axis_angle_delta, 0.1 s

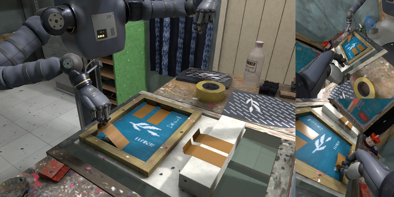R 423 -269 86, 0 -1 -100, 99 14 0, 0, tips 15 39 123, 23 50 125, 6 51 124, -10 43 56, -22 42 51. L 477 243 329, 0 0 -100, -13 99 0, 28, tips 15 -25 124, 24 -68 125, 6 -68 125, -10 -40 66, -21 -39 59. Base. Camera 999 -634 538, -61 63 -48, 72 69 -1

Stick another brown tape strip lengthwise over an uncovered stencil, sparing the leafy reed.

right position: -0.7 0.0 -1.4; rotation: 0.00 0.01 -1.00 1.0; thumb: 0.2 1.0 -0.4; index: -0.2 -0.7 -0.3; middle: 0.0 -0.6 -0.3; ring: 0.0 -0.1 0.0; little: 0.0 0.0 0.0
left position: 0.0 0.0 0.0; gripper: 2.8; thumb: 0.0 0.0 0.0; index: 0.0 -0.1 0.0; middle: 0.0 0.0 0.0; ring: 0.0 0.0 -0.1; little: 0.0 0.0 0.0
base: 0.0 0.0 0.0
